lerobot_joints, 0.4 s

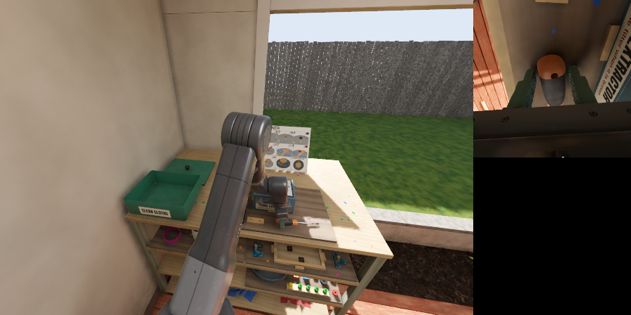R joints 49 52 88 -15 35 -100, 343 -473 883, -3 -18 -98, 89 -45 5, 43. Torso joints 512. Camera -87 -41 1577, 77 -36 -52, -43 -90 0
{"j1.pos": 49.1, "j2.pos": 51.5, "j3.pos": 87.8, "j4.pos": -14.5, "j5.pos": 34.8, "j6.pos": -100.3, "grip.pos": 39, "t1.pos": 511.7}

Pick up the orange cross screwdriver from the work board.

{"j1.pos": 49.2, "j2.pos": 52.0, "j3.pos": 87.4, "j4.pos": -14.5, "j5.pos": 34.7, "j6.pos": -100.3, "grip.pos": 25, "t1.pos": 511.7}
